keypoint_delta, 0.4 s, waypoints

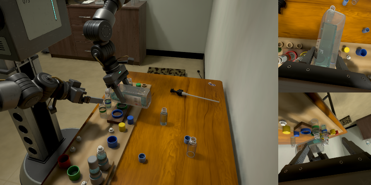R -205 467 694, 55 57 61, -75 0 67, 110. L -63 489 720, 39 91 -17, -40 0 -92, 59. Base. Camera 590, -1 55 84, 100 2 0

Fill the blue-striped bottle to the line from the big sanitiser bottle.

R500500500 L500499500502501506497501494 B500500500
